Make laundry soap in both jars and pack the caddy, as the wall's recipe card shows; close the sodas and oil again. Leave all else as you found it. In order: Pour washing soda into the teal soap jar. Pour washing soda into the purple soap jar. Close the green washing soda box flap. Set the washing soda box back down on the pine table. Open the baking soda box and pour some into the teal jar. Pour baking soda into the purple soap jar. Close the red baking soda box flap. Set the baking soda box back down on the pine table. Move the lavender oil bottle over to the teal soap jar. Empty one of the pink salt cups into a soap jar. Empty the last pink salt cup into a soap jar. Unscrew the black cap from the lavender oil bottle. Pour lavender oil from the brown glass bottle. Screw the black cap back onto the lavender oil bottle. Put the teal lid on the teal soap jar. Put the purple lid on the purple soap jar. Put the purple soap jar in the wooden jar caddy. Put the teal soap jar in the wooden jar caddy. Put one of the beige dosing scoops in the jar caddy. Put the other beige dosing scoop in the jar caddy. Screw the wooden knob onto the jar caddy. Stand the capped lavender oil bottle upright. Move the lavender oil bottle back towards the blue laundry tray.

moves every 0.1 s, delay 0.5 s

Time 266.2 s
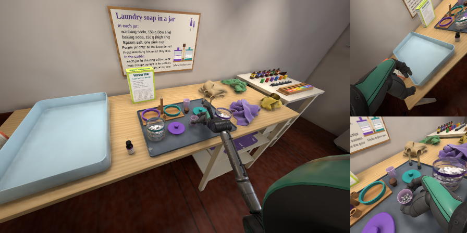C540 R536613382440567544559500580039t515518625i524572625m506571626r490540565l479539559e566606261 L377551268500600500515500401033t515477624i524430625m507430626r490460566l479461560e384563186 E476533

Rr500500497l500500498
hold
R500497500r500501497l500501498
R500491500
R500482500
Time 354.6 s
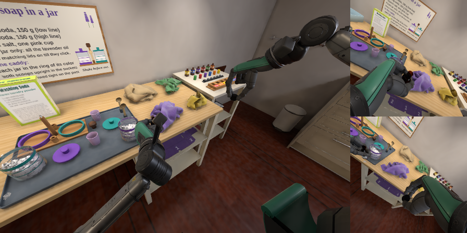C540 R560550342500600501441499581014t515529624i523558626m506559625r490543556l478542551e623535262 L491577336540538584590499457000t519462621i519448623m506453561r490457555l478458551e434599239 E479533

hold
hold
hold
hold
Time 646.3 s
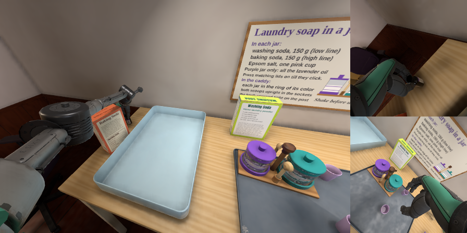C536 R620555277500600500505500600048t515515624i524578626m506578625r490540566l478539559e618539176 L419610410500600500584500446008t516466624i523437626m506449624r490457556l478458551e430547312 E518529

Lt501502500i499498500m500496501
Lt500505499i499495499m500493500r500500501l500500501
Lt499509500i501491499m500484500r500500503l501502503
Li501494499r500501503l501503504
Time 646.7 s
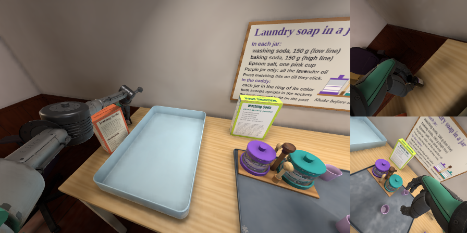C536 R620555277500600500505500600048t515515624i524578626m506578625r490540566l478539559e618539176 L419610410500600500584500446011t516468624i521435626m506448624r490457556l478458551e430547312 E518529

Li501499500r500502507l500501504
Lt500501500i503502500l500501502
L500495499r500500504l500500502
L500490499i502501500r500500502
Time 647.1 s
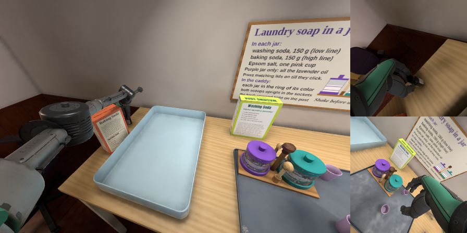C536 R620555277500600500505500600048t515515624i524578626m506578625r490540566l478539559e618539176 L419611410500600500584500446023t516473624i520430625m506439625r490458557l478458552e430547312 E518529

L500481500r500500502l500500502
L500472501
L500466500l501500502
L500463500
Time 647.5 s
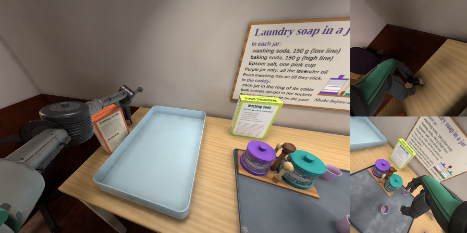C536 R620555277500600500505500600048t515515624i524578626m506578625r490540566l478539559e618539176 L419610410500600500584500446033t515477624i523429625m506430625r490460564l478460556e429546312 E518529

L500462500
L500464500
L501472500
L501482500l500501501
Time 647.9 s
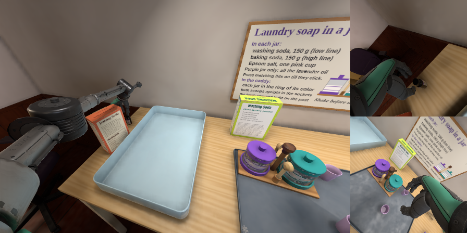C536 R620555277500600500505500600048t515515624i524578626m506578625r490540566l478539559e618539176 L419599410500600500584500446032t515477624i524429625m506430625r490460566l478460558e425542311 E518529

L500491500
hold
hold
hold
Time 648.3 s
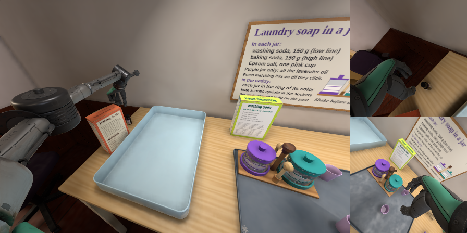C536 R620555278500600500505500600048t515515624i524578626m506578625r490540566l478539559e618539176 L419584410500600500584500446032t515477624i524429625m506430625r490460566l479460559e424536311 E518529

hold
hold
hold
hold
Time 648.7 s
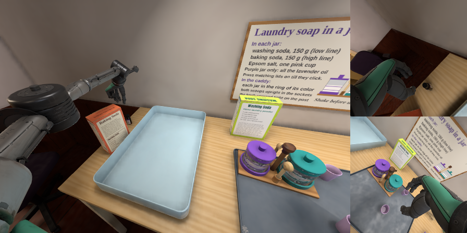C536 R620555277500600500505500600048t515515624i524578626m506578625r490540566l478539559e618539176 L419582410500600500584500446032t515477624i524429625m506430625r490460566l479461560e424535311 E518529

hold
hold
hold
hold
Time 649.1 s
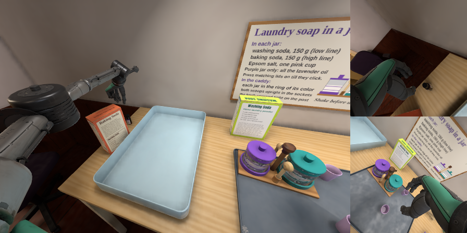C536 R620555277500600500505500600048t515515624i524578626m506578625r490540566l478539559e618539176 L419582410500600500584500446032t515477624i524429625m506430625r490460566l479461560e424535311 E518529

hold
hold
hold
hold
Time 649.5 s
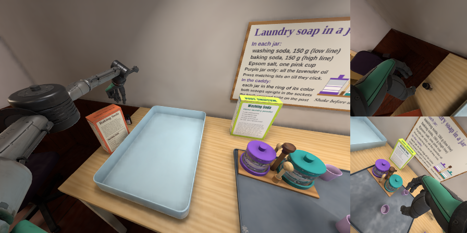C536 R620555277500600500505500600048t515515624i524578626m506578625r490540566l478539559e618539176 L419582410500600500584500446032t515477624i524429625m506430625r490460566l479461560e424535311 E518529

hold
hold
hold
hold
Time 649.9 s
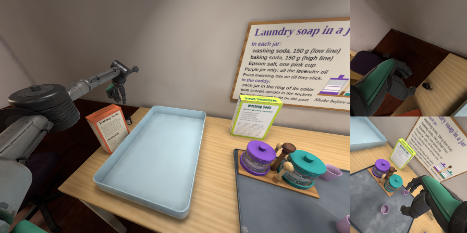C536 R620555277500600500505500600048t515515624i524578626m506578625r490540566l478539559e618539176 L419582410500600500584500446032t515477624i524429625m506430625r490460566l479461560e424535311 E518529

done
